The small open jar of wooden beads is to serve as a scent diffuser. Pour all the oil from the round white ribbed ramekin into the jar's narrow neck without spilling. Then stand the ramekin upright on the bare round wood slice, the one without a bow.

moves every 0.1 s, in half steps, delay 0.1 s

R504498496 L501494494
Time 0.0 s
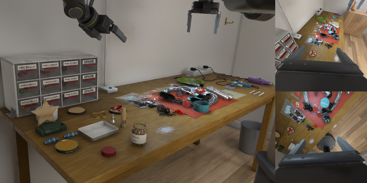C516 R573512535500600500600500497110e607484475 L476521489548551571584497446110e444444395

L500494496
L494496501500496502500
L483498507502490506500
L467500515503484508500
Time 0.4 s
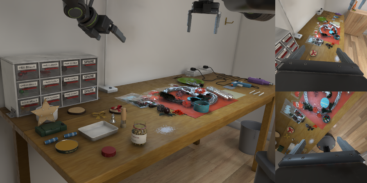C516 R573512534500600500600500497110e607484475 L474521490544551573586499449110e444445394

L452502522503478512500
L438502529503472514500
L425500534505464514500
L413498535507458513500
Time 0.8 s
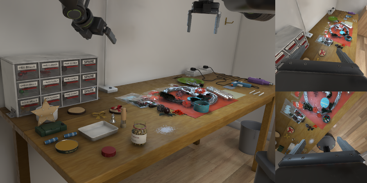C516 R573512534500600500600500497110e607484475 L460523498523553582594508468110e444451393

L403496534509452513500
L392492531511446513500
L386490524511440511500
L383488516513434509500
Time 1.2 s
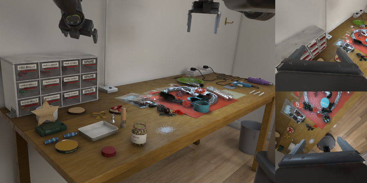C516 R573512534500600500600500497110e607483474 L436522506484547587598518508110e446464392

L386488506517432509500
L393488495519430506500
L402490484520426502500
L416494475520424498500
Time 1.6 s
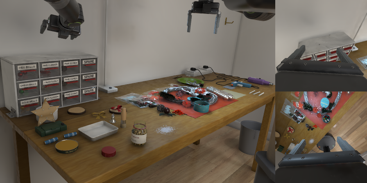C516 R573512534500600500600500497110e607483474 L412521507440535572579516559110e450479397

L429502470522424494500
L445512467521424490500
L461524465518422480500
L482536471516426473500
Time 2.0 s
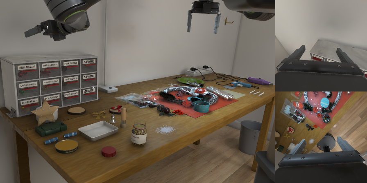C516 R573512534500600500600500497110e607483474 L398524500412535532534499594110e457494410

L504544482511432467500
L527546488509440463500
L544542494505448465500
L552534500501456468500
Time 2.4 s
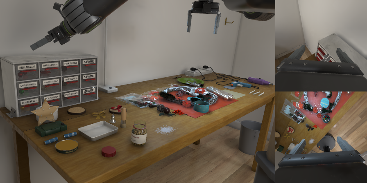C516 R573512535500600500600500497110e606483474 L402534498417556495487490599110e464499428

R502498496 L557524505499462470500
L557518507498468474500
L553512508498476478500
L545506504498482482500
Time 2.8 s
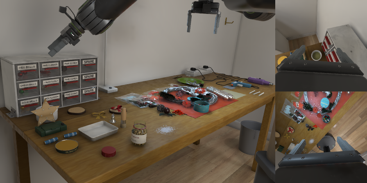C516 R573512535500600500600500497110e606483474 L414539500434571476462497593110e470499441

L532502503497488488500
L518500500498494494500
L508498497
hold
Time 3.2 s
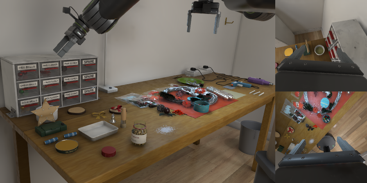C516 R573512535500600500600500497110e606483474 L418540501440574471457500590110e471499445

hold
L502496498
hold
R504504498e501502506 L502502498e503506510
R504514496e501512506 L504512498e503516510
R504524496e501520506 L502522496e503526510
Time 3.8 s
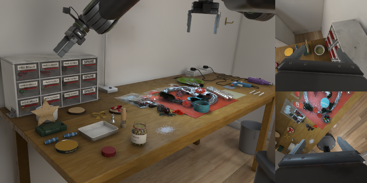C516 R573513535500600500600500497110e606485474 L418541501440574471457500590110e471501445

R502532496e501528506 L502532496e503532510
R502542496e500534504 L502540496e505540510
R502550498e500538502 L504548498e507542511
R504548498e502536504 L504546498e507542511
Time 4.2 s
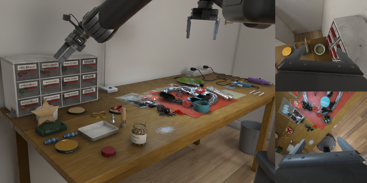C516 R573521534500600500600500497110e606494474 L418549501440574471457500590110e472509445

R504540496e500534504 L502540498e505540510
R504538496e500534504 L502536498e503538510
R502538496e500534504 L502538496e503538510
R502540496e500534504 L504538498e505538510
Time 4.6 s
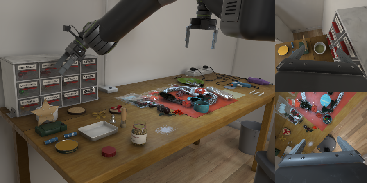C516 R573531534500600500600500497110e606503474 L418559501440574471457500590110e472519445

R504536496e501532506 L504536498e505538510
R504534498e501532506 L502534498e503536508
R504536498e501532506 L502536496e503538508
R502540496e500534504 L502538496e505538510
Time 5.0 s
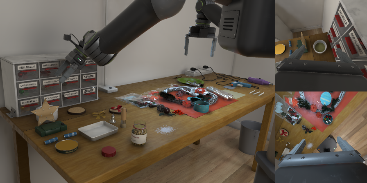C516 R573540535500600500600500497110e606512474 L418568501440574471457500590110e472527445

R502538496e500532504 L504536498e503538510
R502536498e501532506 L504534498e503538510
R504540498e501534506 L502538498e503540510
R504542496e500536504 L502540498e505540510
